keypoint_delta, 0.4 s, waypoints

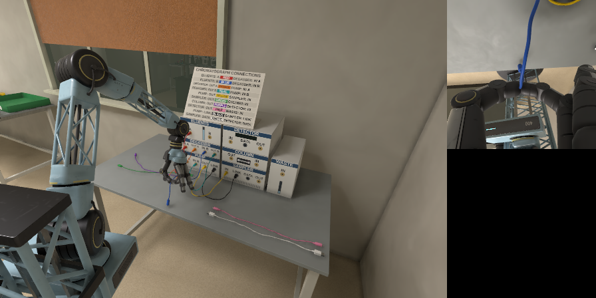R -233 658 913, -10 93 -37, 88 -9 -46, 0, tips 0 -12 158, 30 102 174, 0 6 160, -30 95 176. Base. Camera 774, 2 45 89, 100 -4 0

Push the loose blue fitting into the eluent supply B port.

R513543527505506512505506512t500517488i500506496m500475481r500500500 B500500500
